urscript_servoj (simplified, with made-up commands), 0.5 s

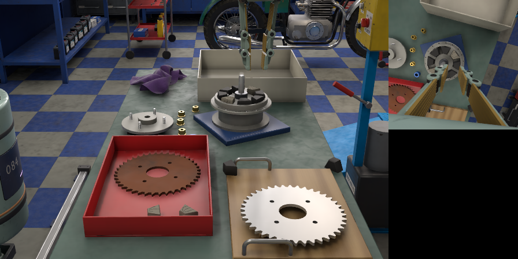R joints -17 34 103 0 43 101, 749 219 191, 0 0 -100, 100 10 0, 32. Torso joints 158. Camera 635 -1069 561, -4 91 -41, 100 4 -1
servoj([-0.2962, 0.5867, 1.8029, -0.0039, 0.7523, 1.7713])
rq_move(208)
set_torso([0.158])

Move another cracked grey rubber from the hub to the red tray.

servoj([-0.3403, 0.6062, 1.7917, 0.0021, 0.7412, 1.0475])
